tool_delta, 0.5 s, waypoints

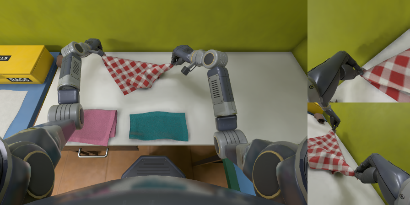R 105 531 507, -20 94 28, -55 -35 76, 0, tips 15 44 124, 21 52 126, 5 49 125, -12 47 121, -28 49 110. L -306 591 638, 5 95 30, -13 31 -94, 0, tips 7 -49 122, 19 -39 121, 6 -46 62, -10 -43 56, -22 -42 51. Base. Head 0 62. Camera 1440, 0 88 47, 100 0 0

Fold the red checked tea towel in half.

R500500500t503525488i498482493m500493496r500500500l500500500 L499500500500500500512t508523502i496472505m500502507r500503508l501502506 B500500500 E500500
